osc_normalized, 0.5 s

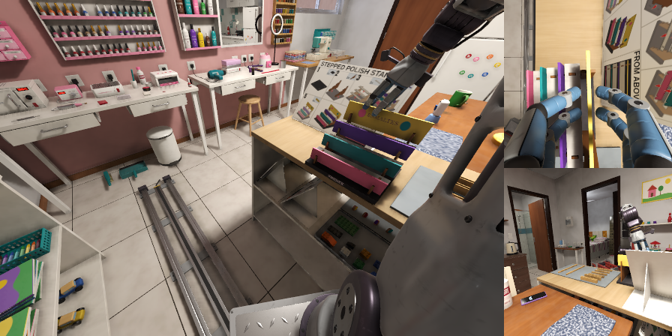R 823 -302 193, 29 16 -94, 52 -85 2, 20, tips 18 -18 146, 18 19 146, -18 19 146, -18 -18 146. Base. Camera 333 178 407, 75 -11 -66, -14 -99 0

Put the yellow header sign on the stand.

[-0.191, 0.154, 0.430, -0.164, 0.006, -0.015, 0.22, 0.000, -0.064, -0.001, 0.000, 0.061, 0.001, 0.000, 0.054, 0.001, 0.000, -0.061, 0.001, 0.000, 0.000, 0.000]
